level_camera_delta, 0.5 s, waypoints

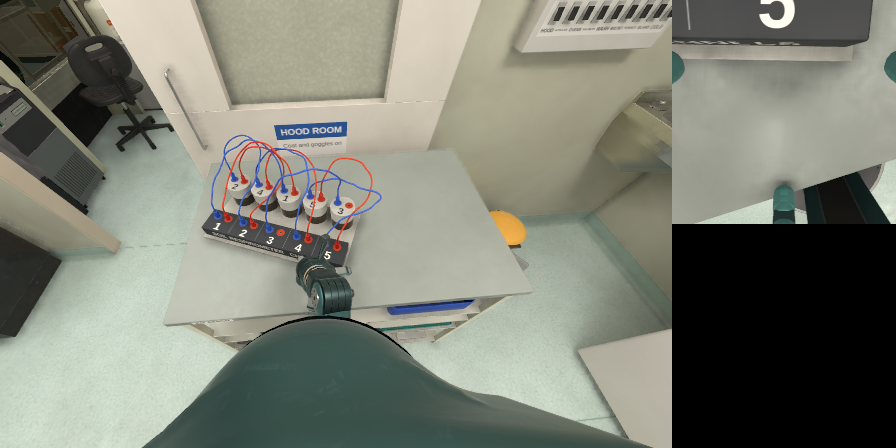R -41 671 287, 7 95 31, 70 17 -69, 139, tips 0 -77 153, 67 39 153, -68 39 152. Base. Head -8 54. Camera 1570, 0 81 58, 100 0 0

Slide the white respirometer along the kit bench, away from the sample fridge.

R499506505500501499462t500514500i481489500m521487501 B500500501
